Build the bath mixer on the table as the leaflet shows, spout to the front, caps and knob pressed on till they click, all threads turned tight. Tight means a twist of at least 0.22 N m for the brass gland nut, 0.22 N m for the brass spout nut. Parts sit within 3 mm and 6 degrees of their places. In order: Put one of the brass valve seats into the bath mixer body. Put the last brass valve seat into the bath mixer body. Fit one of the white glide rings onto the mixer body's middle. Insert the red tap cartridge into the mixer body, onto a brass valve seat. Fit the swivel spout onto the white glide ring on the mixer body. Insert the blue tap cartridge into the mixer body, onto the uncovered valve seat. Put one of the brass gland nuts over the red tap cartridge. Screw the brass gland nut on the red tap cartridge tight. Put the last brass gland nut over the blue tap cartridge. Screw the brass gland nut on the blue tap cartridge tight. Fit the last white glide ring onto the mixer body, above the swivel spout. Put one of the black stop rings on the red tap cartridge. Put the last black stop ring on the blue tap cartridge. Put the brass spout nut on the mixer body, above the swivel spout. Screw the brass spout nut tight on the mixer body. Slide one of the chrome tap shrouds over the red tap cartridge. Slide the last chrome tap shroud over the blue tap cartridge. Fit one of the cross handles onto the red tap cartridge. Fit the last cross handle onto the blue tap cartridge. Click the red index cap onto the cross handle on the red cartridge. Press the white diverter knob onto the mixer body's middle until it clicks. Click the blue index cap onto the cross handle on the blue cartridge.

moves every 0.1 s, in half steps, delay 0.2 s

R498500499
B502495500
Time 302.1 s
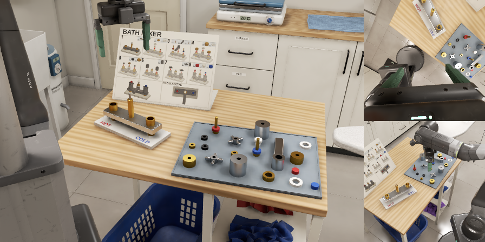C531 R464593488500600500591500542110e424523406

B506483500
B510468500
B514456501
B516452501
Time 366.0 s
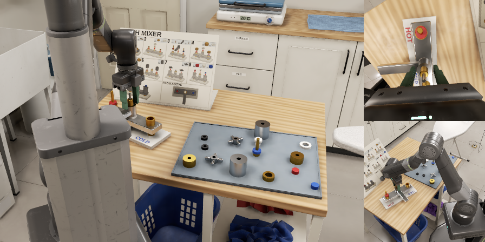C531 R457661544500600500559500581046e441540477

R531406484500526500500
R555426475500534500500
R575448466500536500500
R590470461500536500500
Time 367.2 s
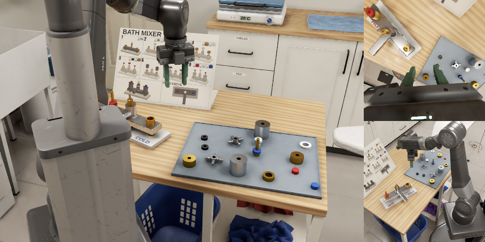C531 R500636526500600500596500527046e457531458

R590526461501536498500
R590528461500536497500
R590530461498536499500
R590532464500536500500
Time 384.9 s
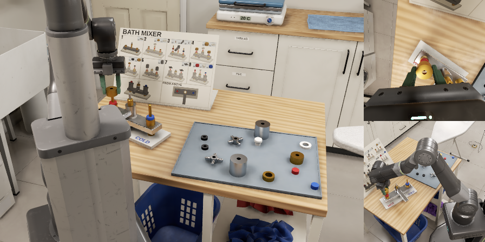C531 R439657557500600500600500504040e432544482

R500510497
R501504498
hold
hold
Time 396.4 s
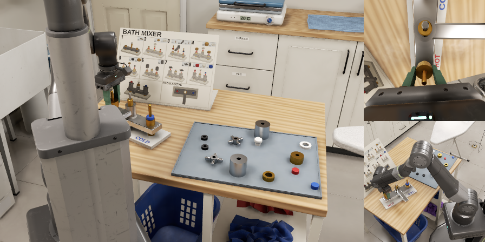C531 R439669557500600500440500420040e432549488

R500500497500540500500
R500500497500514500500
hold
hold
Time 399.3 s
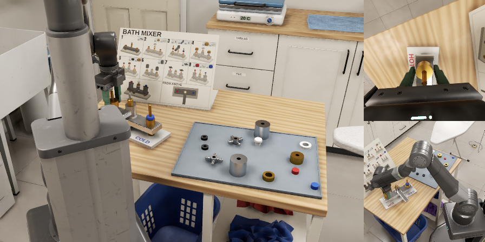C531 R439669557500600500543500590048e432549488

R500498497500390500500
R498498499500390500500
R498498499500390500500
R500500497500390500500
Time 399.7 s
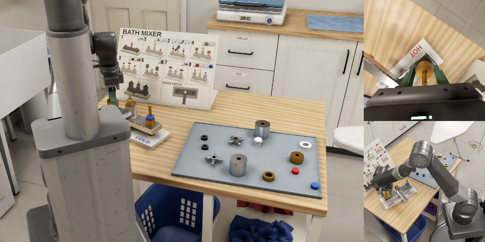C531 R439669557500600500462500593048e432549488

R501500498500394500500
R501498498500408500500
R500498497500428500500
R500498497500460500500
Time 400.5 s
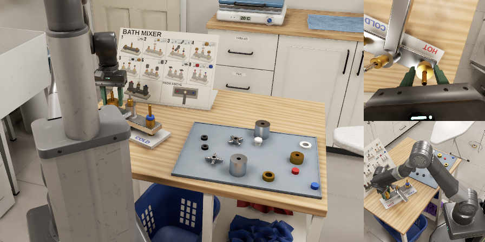C531 R439669557500600500401500513048e432549488

R498498499502504501500
R500498497502514501500
R500498497500532500500
R500498497500564500500
R500498497500592500493
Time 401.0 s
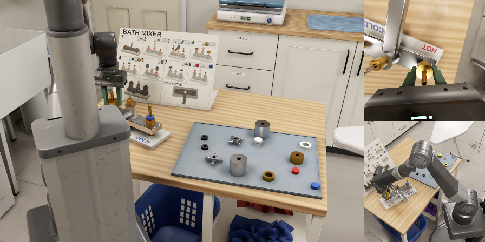C531 R439669557500600500402500521040e432549488

R500498497500606500504
R500498497500610500500
R500498497500610500500
R500498497500610500500
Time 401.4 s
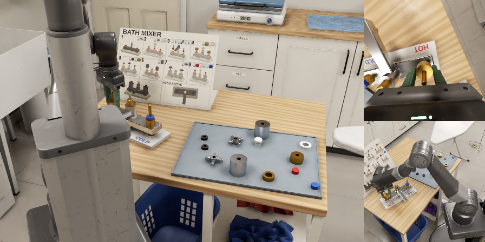C531 R439669557500600500438500578040e432549488

R500498497500610500500
R500498497500610500500
R500498497500610500500
R500498497500610500500
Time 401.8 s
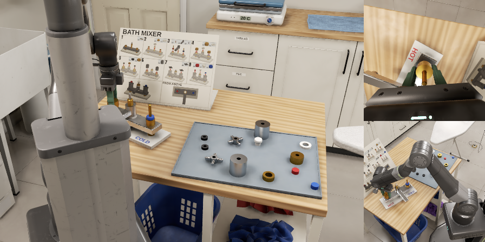C531 R439669557500600500516500599040e432549488

R500498497500610500500
R500498497500610500500
R500498497500610500500
R500498497500610500500
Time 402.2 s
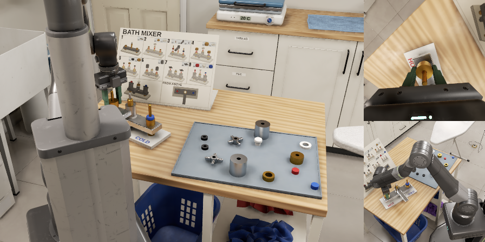C531 R439669557500600500583500555040e432549488

R500498497500610500500
R500498497500610500500
R500498497500610500500
R501498498500610500500
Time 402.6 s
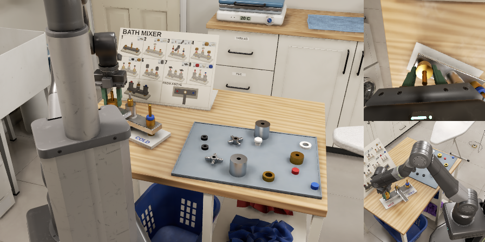C531 R438669557500600500597500476040e432549488

R501498498500610500500
R501498498500610500500
R501498498500610500500
R500498497500610500500
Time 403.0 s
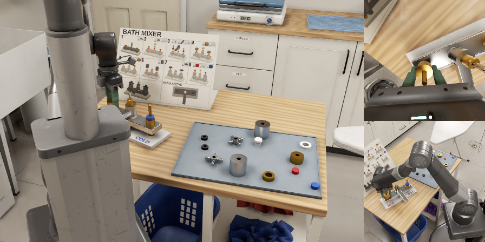C531 R438669557500600500548500412040e432549488

R500498497500610500500
R500498497500608500500
R500498497500608500500
R500498497500608500500
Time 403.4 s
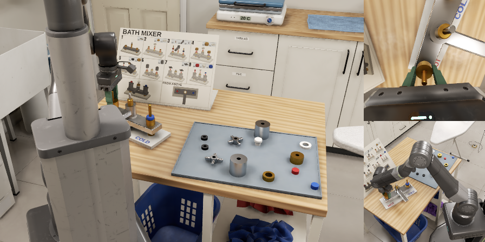C531 R438669557500600500468500405040e432549488

R500498497500592500500
R500498497500570500500
R500498497500540500500
R500498497500514500500
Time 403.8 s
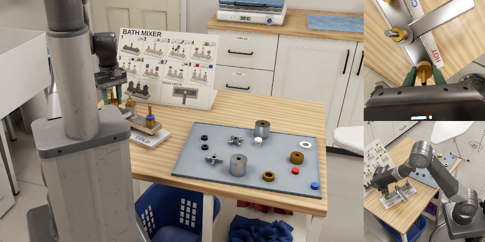C531 R438669557500600500413500450040e432549488

hold
hold
R500498497500498500510
R500498497500496500508
R500498497500488500500
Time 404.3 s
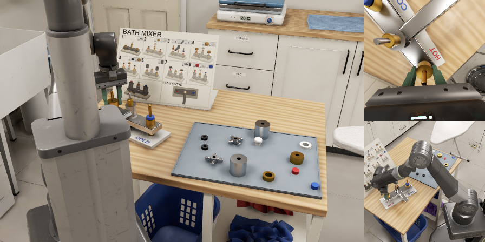C531 R438669557500600500408500461040e432549488

R500498497500472500500
R500498497500438500500
R500498497500408500500
R500498497500394500500
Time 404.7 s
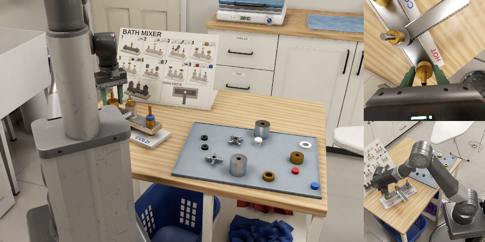C531 R438669557500600500416500446048e432549488

R500498497500390500500
R500498497500390500500
R498498499500390500500
R500498500500390500500
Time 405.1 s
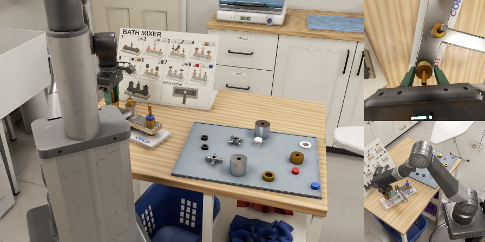C531 R439669557500600500480500402048e432549488

R501500498500390500500
R500500497500390500500
R500498497500390500500
R500498497500390500500
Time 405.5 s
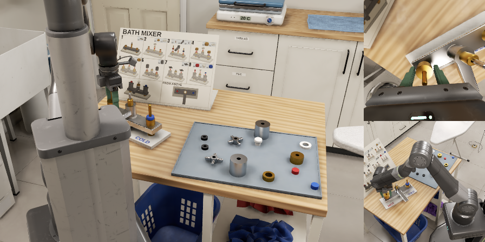C531 R439669557500600500558500419048e432549488

R500498497500390500500
R498498499500388500500
R498498499500388500500
R500498497500390500500
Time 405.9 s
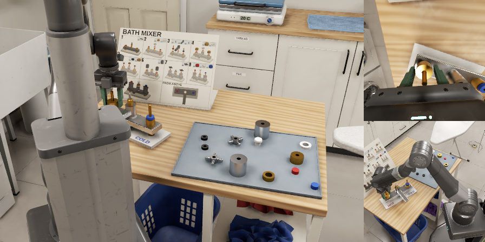C531 R439669557500600500599500489048e432549488

R500498497500390500500
R500498497500390500500
R500498497500390500500
R500498497500390500500
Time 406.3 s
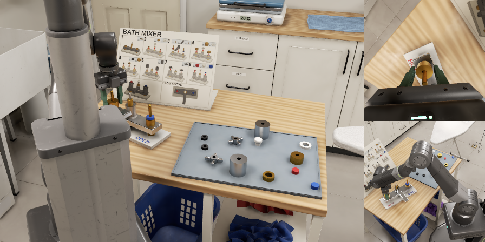C531 R438669557500600500575500566048e432549488

R501498498500390500500
R500498500500390500500
R498500499500390500500
R500500497502390501500
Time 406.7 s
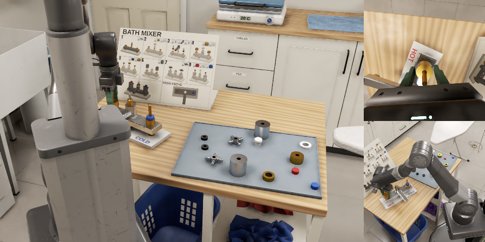C531 R439669557500600500502500600048e432549488

R500498497502390501500
R500496497500390500500
R500498497501392498500
R500500497500408500500
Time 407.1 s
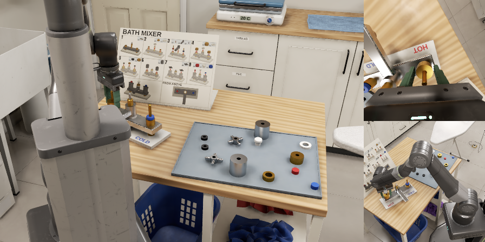C531 R439669557500600500428500569048e432549488

R500498497500430500500
R498498499500460500500
hold
hold
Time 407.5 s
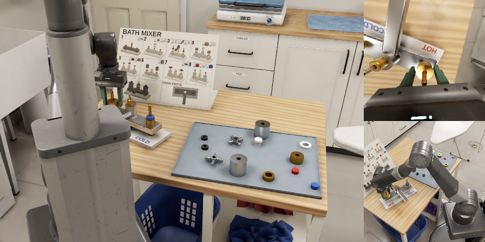C531 R439669557500600500401500514048e432549488

hold
R501498498500502500478
R501498498500504500500
R500498497502514501500
R500498497502530501500
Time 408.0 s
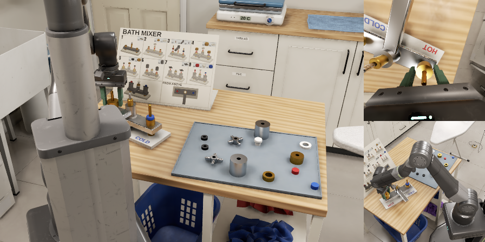C531 R439669557500600500401500513048e432549488

R500498497500562500500
R501498498500590500500
R501498498500600500500
R501498498500602500500
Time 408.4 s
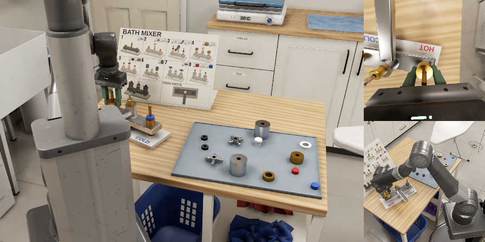C531 R438669557500600500411499546039e432549488

R501498498500604500500
R500498497500604500500
R500498497500604500500
R500498497500604500500
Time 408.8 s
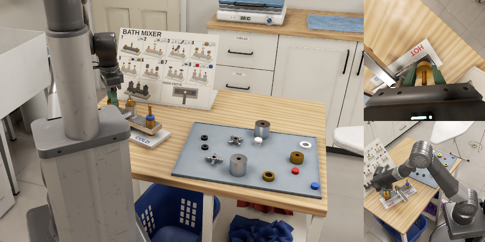C531 R438669557500600501468499595039e432549488

R501498498500604500500
R501498498500604500500
R500498497500604500500
R500498497500602500500
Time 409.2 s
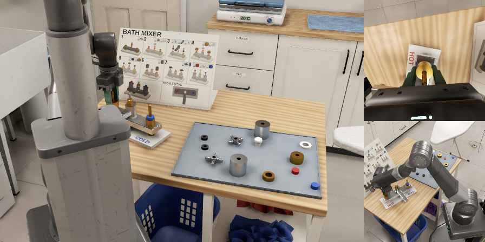C531 R438669557500600501544499590039e432549488

R500498497500602500500
R500498497500604500500
R500498497500604500500
R500498497500604500500
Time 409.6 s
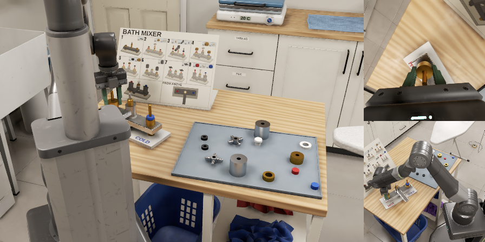C531 R438669557500600500594500533039e431549488

R500498497502604501500
R500498497502604501500
R500498497502604501500
R500498497502604501500
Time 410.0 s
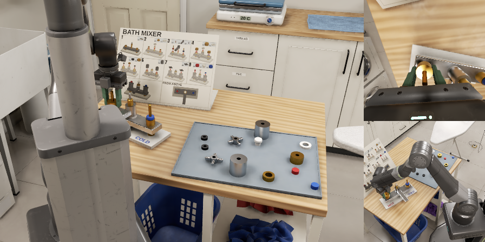C531 R439670557500600500590500457039e432549488

R500498497502604501500
R500498497502600501500
R500498497502586501500
R500498497502566501500
